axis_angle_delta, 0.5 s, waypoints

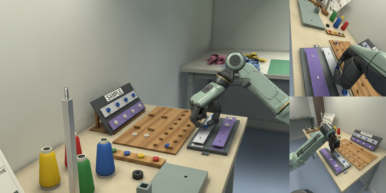R 565 -1 840, 0 0 -100, 77 64 0, 4, tips 22 38 129, 24 69 131, 8 53 80, -13 50 72. Camera 345 1061 1272, 38 -88 -28, -92 -39 -1

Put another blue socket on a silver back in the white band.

position: 0.0 0.0 -0.6; rotation: 0.93 0.00 0.37 0.3; gripper: 0.0; thumb: 0.0 0.4 -0.1; index: 0.0 -0.4 -0.2; middle: 0.0 0.0 0.0; ring: 0.0 -0.1 0.1
